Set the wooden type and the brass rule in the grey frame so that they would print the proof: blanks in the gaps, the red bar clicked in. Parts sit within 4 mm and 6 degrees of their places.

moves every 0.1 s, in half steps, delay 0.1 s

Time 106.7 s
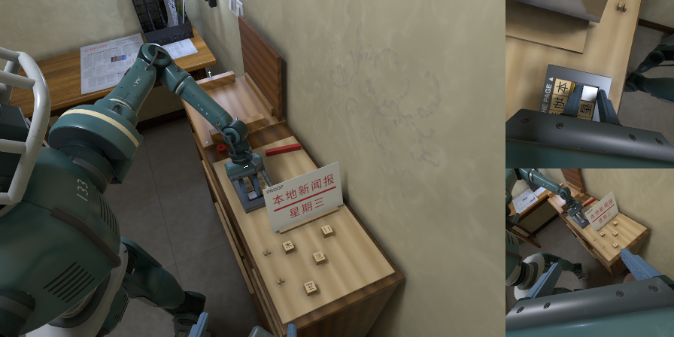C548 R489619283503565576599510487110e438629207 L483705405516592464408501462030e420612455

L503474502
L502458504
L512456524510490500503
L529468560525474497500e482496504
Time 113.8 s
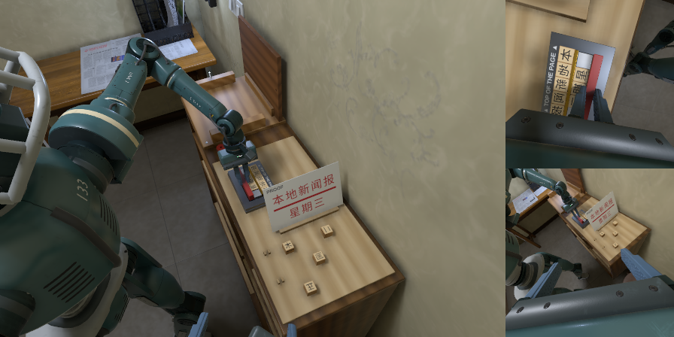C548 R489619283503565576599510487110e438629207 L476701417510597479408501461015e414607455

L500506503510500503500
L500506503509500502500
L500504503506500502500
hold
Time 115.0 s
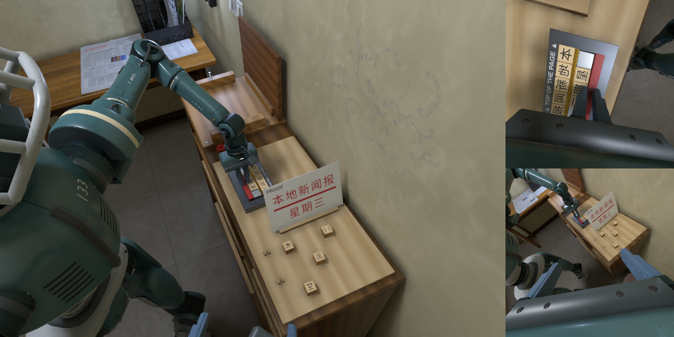C548 R488619283503565576599510487110e438629207 L477702417507599488408502461007e417609455

L495494496521500509500
L495498496510500503500
L494508498
L497514498
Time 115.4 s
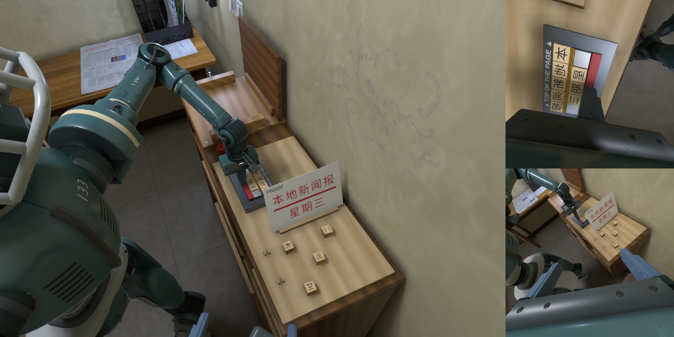C548 R489619283503565576599510487110e438629207 L475701416502600500408501462000e421611455

L500510500
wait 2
L500510500
L500516500
L500522500
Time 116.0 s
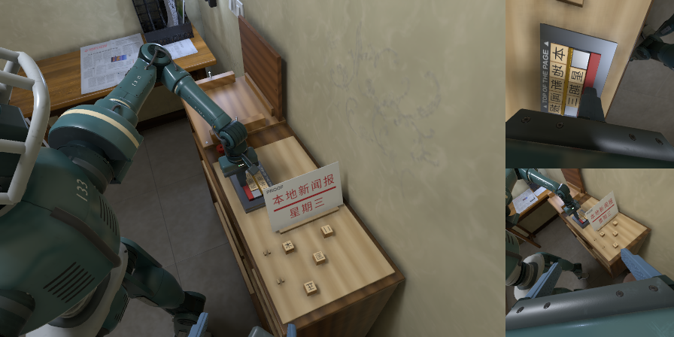C548 R488619283503565576599510487110e438629207 L475703416502600500408502462000e421612455

L500526500
L500530500
L500534500
hold
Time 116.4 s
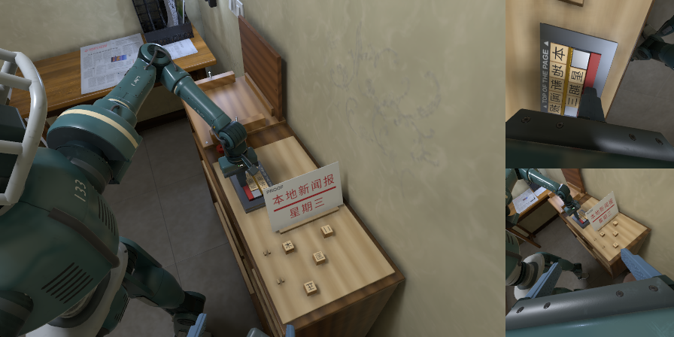C548 R488619283503564576599510487110e438629207 L475703416502600501408502462000e421612455

hold
L500522500
L500510500
L500502500
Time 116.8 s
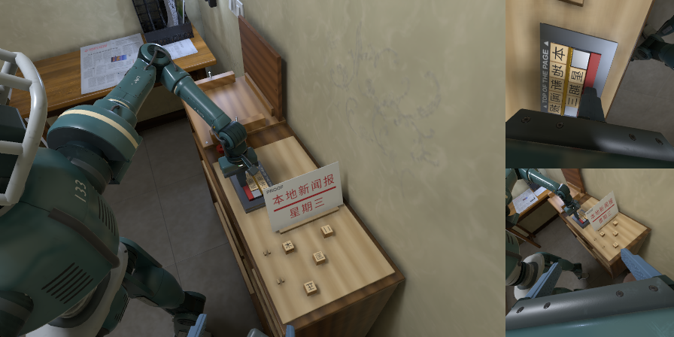C548 R488619283503564576599510487110e437629207 L475703416502600501408502462000e421612455

L500490500499500502540
L502470501500500500540
L500450503500500500540
L493434515501500498540e462480503
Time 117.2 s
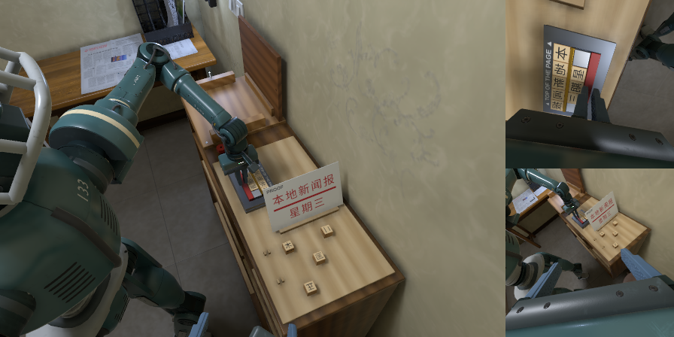C548 R489619283503565576599510487110e438629207 L475699417501600500408501462013e420611455

L486424532505500496540e441474505
L474424550508500493534e418468502
L464430566512500491500
L460438578513500490500
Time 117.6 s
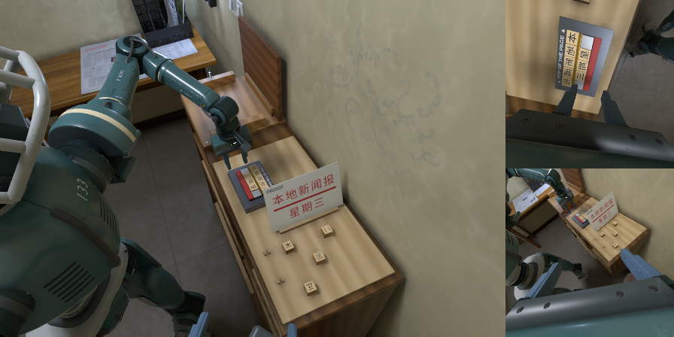C548 R489619283503565576599510487110e438628207 L471684424505600504408506462049e408606455

L460442581513500490500
L460446578512500491500
L465450569510500493500
L476460550509500495500
